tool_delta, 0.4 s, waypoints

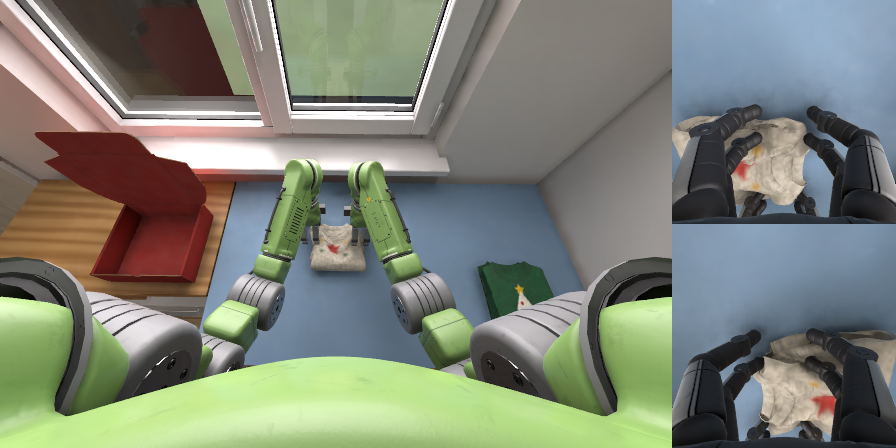R 76 729 355, 0 99 -11, 0 -11 -99, 50, tips 18 -33 146, 18 33 147, -18 33 147, -18 -33 147. L -78 726 359, 1 99 -11, 0 11 99, 49, tips 18 33 147, 18 -33 146, -18 -34 146, -18 32 147. Base. Head 0 62. Camera 748, 0 88 47, 100 0 0

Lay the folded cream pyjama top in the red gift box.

R501500502500500500482t500509500i500490500m500494500r500509500 L500499502499501500484t500491500i500508500m500500501r500492500 B500500500
